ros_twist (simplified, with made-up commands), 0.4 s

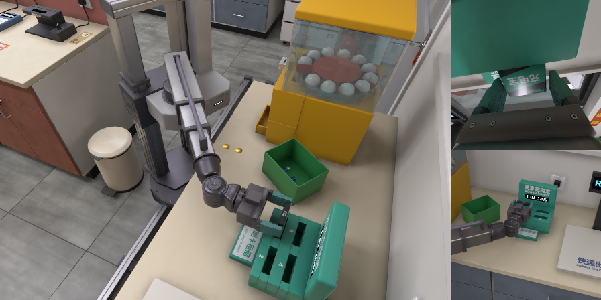R 752 -145 954, 89 46 2, -46 89 0, 76. Camera 952 -490 1615, -52 42 -75, 62 78 1

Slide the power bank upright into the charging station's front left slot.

twist: {linear: {x: -0.038, y: -0.020, z: -0.003}, angular: {x: -0.02, y: 0.01, z: 0.00}}
gripper: {position: 0.094}
